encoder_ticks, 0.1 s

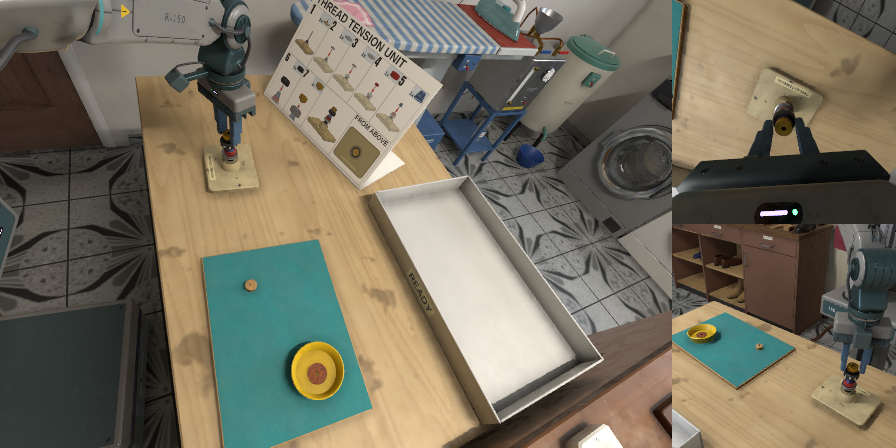R joints 0 45 46 80 -34 69 -164, 583 270 113, 1 -1 -100, -56 83 -1, 31. Torso joints 436. Camera 562 -274 598, 32 50 -81, 94 -24 23
2049,2564,2576,2962,1658,2830,182,31,436

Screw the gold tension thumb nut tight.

2048,2563,2576,2960,1659,2832,182,13,436
